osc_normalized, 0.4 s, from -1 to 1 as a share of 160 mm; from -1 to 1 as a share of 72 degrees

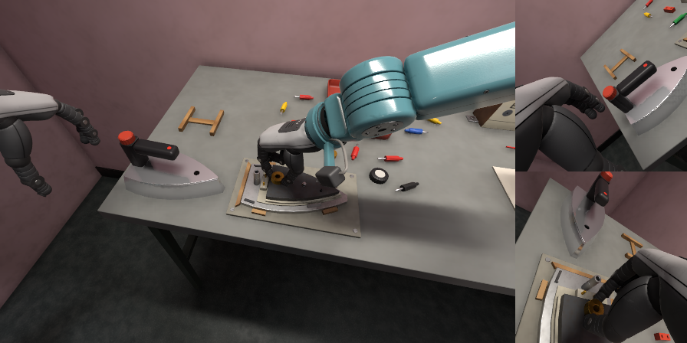R 487 -74 849, -2 0 -100, 69 72 -1, 8, tips 15 31 124, 16 63 125, 7 45 63. L 480 244 938, 0 0 -100, -96 29 0, 84, tips 15 3 124, 24 -96 125, 7 -97 125. Base. Camera 214 -8 1202, 63 -7 -77, -10 -99 0

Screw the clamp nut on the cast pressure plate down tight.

[0.009, 0.001, 0.000, 0.002, -0.002, -0.573, 1.00, 0.000, 0.000, 0.000, 0.000, 0.000, 0.000, 0.000, 0.000, 0.000, 0.000, 0.000, 0.000, 0.000, 0.000, 0.000, -0.75, 0.000, 0.000, 0.000, 0.000, 0.000, 0.000, 0.000, 0.000, 0.000, 0.000, 0.000, 0.000]
